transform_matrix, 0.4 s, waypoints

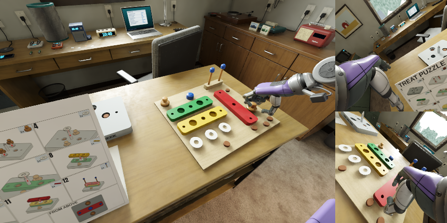R 360 -508 67, 1 0 -100, 94 33 1, 21, tips 17 22 106, 17 72 107, 7 43 74, -10 40 66. L 453 398 347, 0 0 -100, -100 0 0, 96, tips 15 12 123, 21 -106 124, 4 -106 125, -13 -107 122. Base. Head -27 45. Camera 178 -37 441, 62 -32 -71, -46 -89 0
right matrix: -0.328 0.944 0.006 0.360 0.945 0.328 0.005 -0.508 0.003 0.007 -1.000 0.067; gripper: 0.021; thumb: 0.017 0.022 0.106; index: 0.017 0.072 0.107; middle: 0.007 0.043 0.074; ring: -0.010 0.040 0.066
left matrix: 0.000 -1.000 -0.001 0.453 -1.000 0.000 -0.001 0.398 0.001 0.001 -1.000 0.347; gripper: 0.096; thumb: 0.015 0.012 0.123; index: 0.021 -0.106 0.124; middle: 0.004 -0.106 0.125; ring: -0.013 -0.107 0.122
base: 0.000 0.000 0.000
head: -0.477 0.793

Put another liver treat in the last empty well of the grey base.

right matrix: -0.291 0.957 0.003 0.325 0.957 0.291 0.000 -0.576 -0.001 0.003 -1.000 0.050
left matrix: 0.001 -1.000 -0.001 0.453 -1.000 -0.001 -0.001 0.398 0.001 0.001 -1.000 0.348
